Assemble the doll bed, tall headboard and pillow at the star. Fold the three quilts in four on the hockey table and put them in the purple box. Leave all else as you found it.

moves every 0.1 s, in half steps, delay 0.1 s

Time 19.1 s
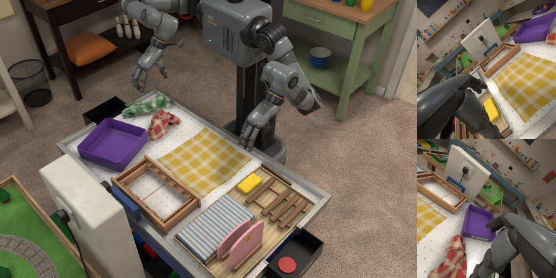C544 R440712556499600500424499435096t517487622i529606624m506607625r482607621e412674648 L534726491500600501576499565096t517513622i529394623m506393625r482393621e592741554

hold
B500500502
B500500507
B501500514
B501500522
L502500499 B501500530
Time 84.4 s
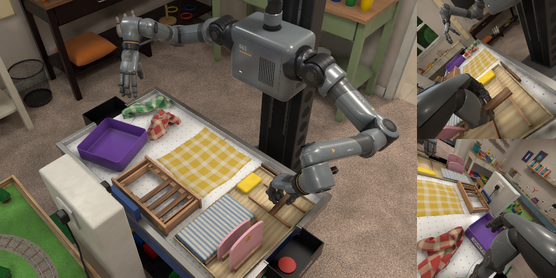C544 R423718560500600500483500402096t517487622i529606623m506607625r482607621e460717652 L551746440500600500570500428015t517469623i525436625m506437624r486439621e632715477

L414498525500502500500t501489497i499507498r500501500
L412498526t501491497i500506498m500501500
L412498526t501492498i500505499
L412500526501500502500t501493498
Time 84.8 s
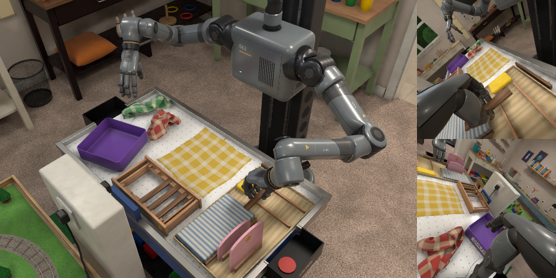C544 R423718560500600500482500402096t517487622i529606623m506607625r482607621e460717652 L532746445501600500569499427016t517469623i525436625m506436624r486438621e621717470

L414500525
L415498526
L415498526t501494498
L414498525498502501500
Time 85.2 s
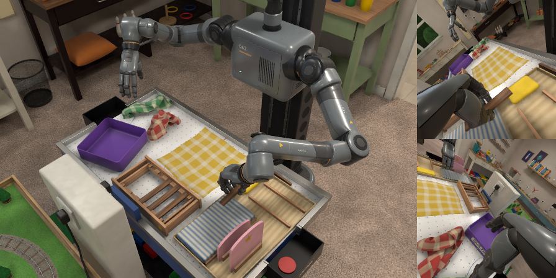C544 R423718560500600500482500402096t517487622i529606623m506607625r482607621e460717652 L513746450501600500569500427016t517469623i525436625m506436624r486438621e606720466

L414498525
L414498525t501492498i500505498m500501500
L412500526501500502500t501490498i500506498
L414498525t501490497
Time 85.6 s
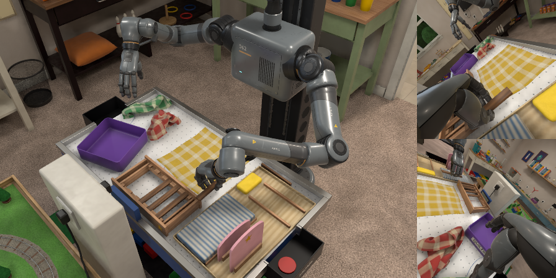C544 R423718560500600500482500402096t517487622i529606623m506607625r482607621e460717652 L492746456501600500568500427016t517469623i525436625m506436624r486438621e586720464

L414498525499502503500t501489497i499507498m500502499r500502499
L414498525t501490497
L414498525
L413498527r500501500
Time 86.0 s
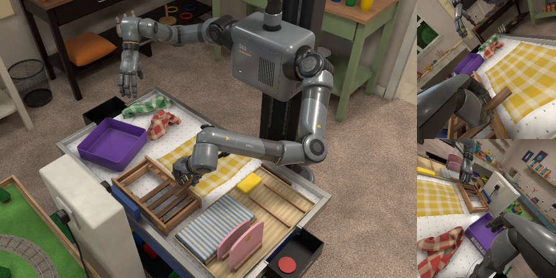C544 R423718560500600500482500402096t517487622i529606623m506607625r482607621e460717652 L476745460501600500567500426016t517469623i525436625m506436624r486439620e573719464

L413498527
L414500525500502500500
L412504521
L414510518
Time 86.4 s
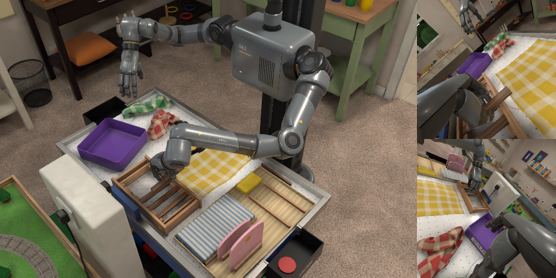C544 R423718560500600500482500402096t517487622i529606623m506607625r482607621e460717652 L457746466501600501566500425016t517469623i525436625m506436624r486439621e555714469

L427518511
L444524505
L459522499
L470516500
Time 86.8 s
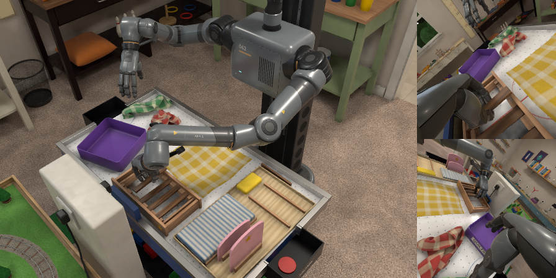C544 R423718560500600500482500402096t517487622i529606623m506607625r482607621e460717652 L442750468501600501566500425016t517469623i525436625m506436624r486439621e539707477

L484508499
hold
hold
hold
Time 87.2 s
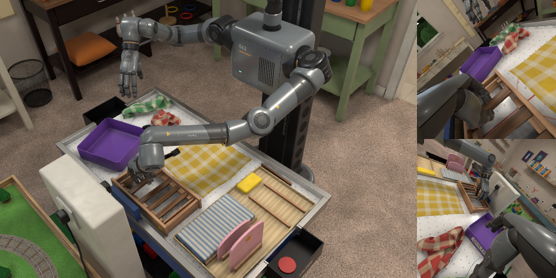C544 R423718560500600500482500402096t517487622i529606623m506607625r482607621e460717652 L439751468501600500566500425016t517468623i525436625m506436624r486439621e534704481

hold
hold
L502502499
L502504499
hold
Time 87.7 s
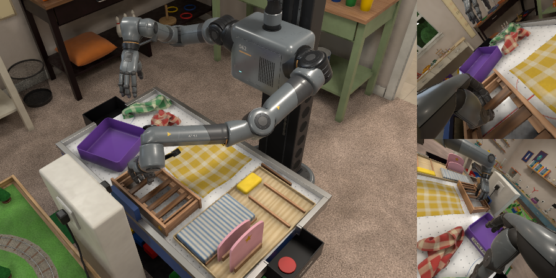C544 R423718560500600500483500402096t517487622i529606623m506607625r482607621e460717652 L439752467501600500566500425016t517468623i525436625m506436624r486439621e534704481

hold
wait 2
L501504502
L501506502
L500508500
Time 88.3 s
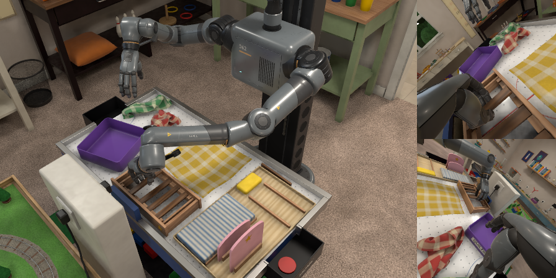C544 R423718560500600500483500402096t517487622i529606623m506607625r482607621e460717652 L439752468501600500567500425016t517468623i525436625m506436624r486439621e534705481

L500510500
L500510500
L500512500
L500510500
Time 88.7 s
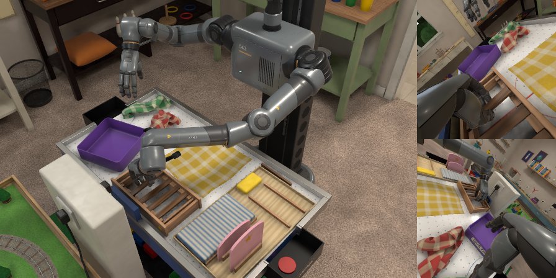C544 R423718560500600500482500402096t517487622i529606623m506607625r482607621e460717652 L439754468501600500567500425016t517468623i525436625m506436624r486439621e534705481

L501510502
L501510502
L500510500
L500510500
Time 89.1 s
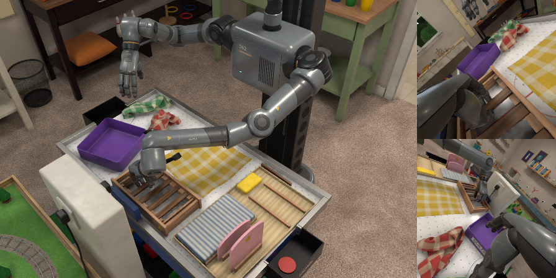C544 R423718560500600500483500402096t517487622i529606623m506607625r482607621e460717652 L439756468501600500566500425016t517469623i525436625m506436624r486439621e534706482

hold
L500500500
hold
hold
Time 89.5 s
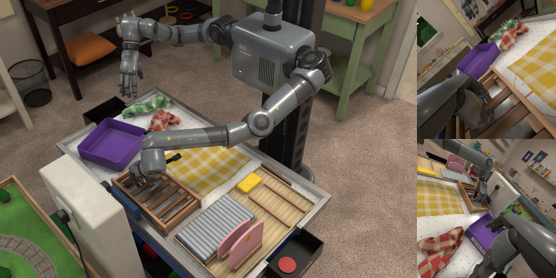C544 R423718560500600500483500402096t517487622i529606623m506607625r482607621e460717652 L439757468501600500566500425016t517469623i525437625m506437624r486438621e534706482

L502500499
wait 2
Lt501494499i500503499r500501500
Lt499500500i500501500m500501500r500501500
Lt500501500i500499500m500499500r500499500
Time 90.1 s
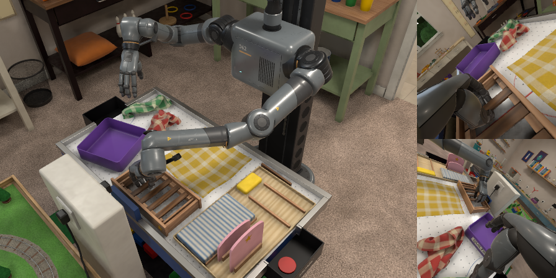C544 R423718560500600500482500402096t517487622i529606623m506607625r482607621e460717652 L439757468501600500566500425018t516471623i525436625m506436624r486438621e534706482

Lt500502500i500498500m500498500r500498500
Lt500502500i500497500m500497500r500497500
Lm500497500r500497500
Lt500502500i500498500r500496500
Lr500496500
L500492500t500502500
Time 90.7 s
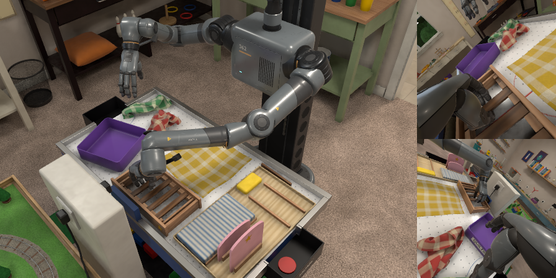C544 R423718560500600500482500402096t517487622i529606623m506607625r482607621e460717652 L439757468501600500566500425023t516472623i525433625m506433624r486434621e534706482

L500482500r500499500
L500472500
L500470500
L500476500
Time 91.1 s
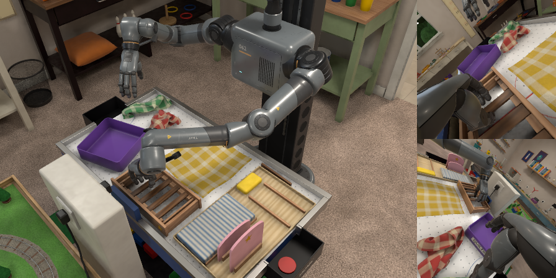C544 R423718560500600500483500402096t517487622i529606623m506607625r482607621e460717652 L439754468501600500567500425025t516474623i525432625m506433624r486432621e534705481

hold
hold
hold
L511490503t500506500i501494500m500494500r499494500
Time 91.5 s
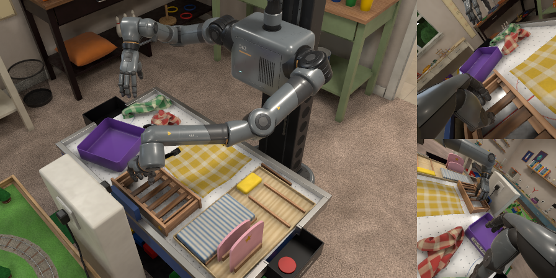C544 R423718560500600500483500402096t517487622i529606623m506607625r482607621e460717652 L439751468501600500567500425025t516474623i525432625m506433624r486432621e534704480

L522482504t500511500i501489500m500488500r499489500
L536474504t500516500i501484500m500484500r499488500
L549470508t500518500i502483500m500483500r499486500
L568474510t501519500i502482500m500482500r499484500
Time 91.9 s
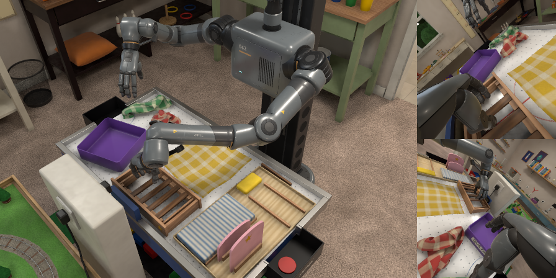C544 R423718560500600500482500402096t517487622i529606623m506607625r482607621e460717652 L443747469501600500566500425045t516484623i526422625m506422624r485422621e540708476

L583484508500498500500t501517500i501485500m500482500r498481500
L590494505502496499500t501516499i502484499m500482500r498480500
L595500505502496499500t500512498
L595502505
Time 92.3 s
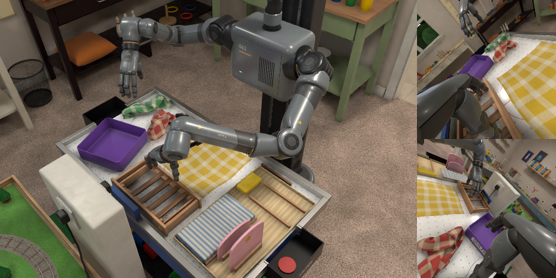C544 R423718560501600500483500402096t517487622i529606623m506607625r482607621e460717652 L460743470500600500568500426089t517506624i528400625m506399625r483400622e557717469

L593502506502498499500i500498499
L593502506502498499500e591518489
L595502505502496499500
L594502503
